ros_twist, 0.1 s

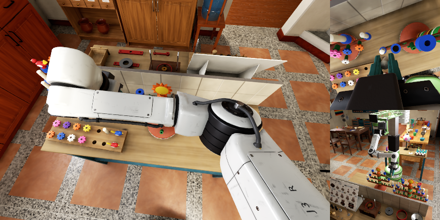R 705 480 288, 34 4 -94, 11 -99 0, 17. Base. Head 20 63. Camera 502 217 720, 43 16 -89, 35 -94 0

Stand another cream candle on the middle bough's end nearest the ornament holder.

twist: {linear: {x: 0.053, y: -0.066, z: -0.018}, angular: {x: 0.00, y: -0.17, z: -0.70}}
gripper: {position: 0.012}
cmd_vel: {linear: {x: 0.000, y: 0.000}, angular: {z: 0.00}}
head: {pan: 0.00, tilt: 0.00}
